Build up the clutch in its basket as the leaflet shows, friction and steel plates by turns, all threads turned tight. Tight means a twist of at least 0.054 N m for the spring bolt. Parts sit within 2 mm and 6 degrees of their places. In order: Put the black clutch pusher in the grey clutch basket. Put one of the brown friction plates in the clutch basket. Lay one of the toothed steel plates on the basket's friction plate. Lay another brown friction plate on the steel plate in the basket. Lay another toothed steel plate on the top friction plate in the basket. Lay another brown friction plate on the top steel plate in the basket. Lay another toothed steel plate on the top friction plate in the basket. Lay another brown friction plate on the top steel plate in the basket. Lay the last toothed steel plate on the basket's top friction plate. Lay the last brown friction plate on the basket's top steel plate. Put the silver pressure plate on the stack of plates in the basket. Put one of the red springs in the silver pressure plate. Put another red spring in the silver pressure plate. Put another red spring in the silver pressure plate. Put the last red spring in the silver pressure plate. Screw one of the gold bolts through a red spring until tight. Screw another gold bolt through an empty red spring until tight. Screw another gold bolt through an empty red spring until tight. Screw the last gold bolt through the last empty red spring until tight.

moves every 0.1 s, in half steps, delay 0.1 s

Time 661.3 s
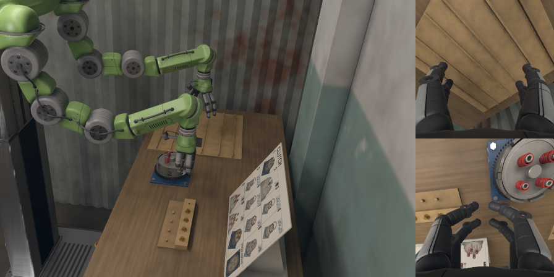C531 R496722560500600501511499599016t519482646i518514645m482516646r482485646e422680555 L508716675500600500436500576126t518576646i518424646m482429647r482572647e432664661

R514514431498430498500i500504501
R512516431500430498500
R512514429500430498500m500501500r500499500
R510512431500434498500
R509512437498440498500
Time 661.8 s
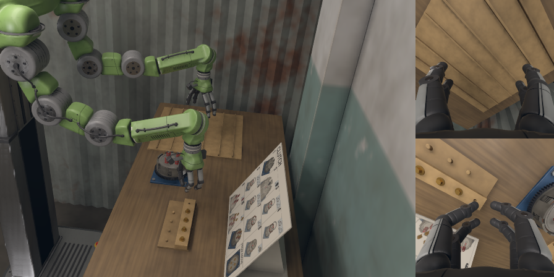C531 R501727541500600501448499585020t519482646i518518646m482518647r482483647e425677547 L508716675500600500436500576126t518576646i518424646m482429647r482572647e432664661

R506514449498450498500
R503514464500464498500
R500514478500480500500
R497512492500492500500
R498508498
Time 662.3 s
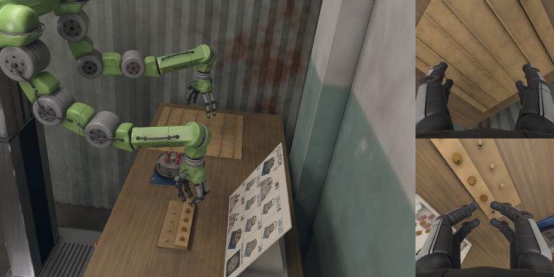C531 R503731529500600501419499558020t519482646i518518646m482518647r482482647e427675542 L508716675500600500436500576126t518576646i518424646m482429647r482572647e432664661

R498504500
hold
hold
hold
Re500488502
hold
